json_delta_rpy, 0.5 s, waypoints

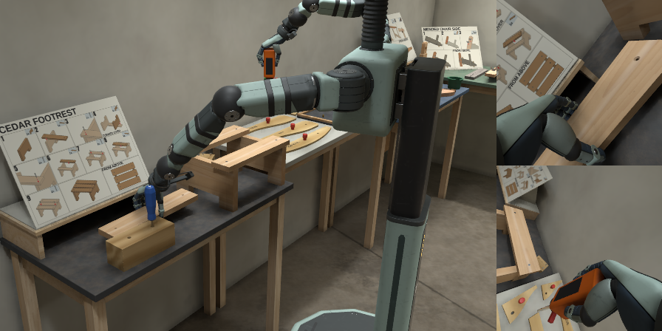R 496 -337 401, 1 0 -100, 99 17 1, 35, tips 6 15 103, 18 62 105, 3 64 105, -11 67 102. L 618 308 55, 1 0 -100, -96 28 -1, 70, tips 13 1 104, 18 -81 105, 3 -82 105, -10 -82 102. Base. Camera -245 1576 832, 36 -85 -38, -92 -40 2

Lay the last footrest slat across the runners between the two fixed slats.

{"right": {"position": {"x": 0.0, "y": 0.2, "z": 1.1}, "grip": 0.26, "thumb": {"thumb_x": 5.2, "thumb_y": 37.9, "thumb_z": -14.8}, "index": {"index_x": -1.6, "index_y": -20.9, "index_z": -6.9}, "middle": {"middle_x": 0.8, "middle_y": -12.3, "middle_z": -4.1}, "ring": {"ring_x": 0.2, "ring_y": -5.3, "ring_z": -0.8}}, "left": {"position": {"x": 5.6, "y": -12.1, "z": 123.5}, "rotation": {"roll": 1.7, "pitch": 0.4, "yaw": 0.4}, "grip": 0.69, "thumb": {"thumb_x": 0.1, "thumb_y": -17.0, "thumb_z": 0.5}, "index": {"index_x": -0.4, "index_y": 9.6, "index_z": 0.8}, "middle": {"middle_x": 0.0, "middle_y": 2.9, "middle_z": 0.1}, "ring": {"ring_x": 0.4, "ring_y": 1.5, "ring_z": 0.1}}}
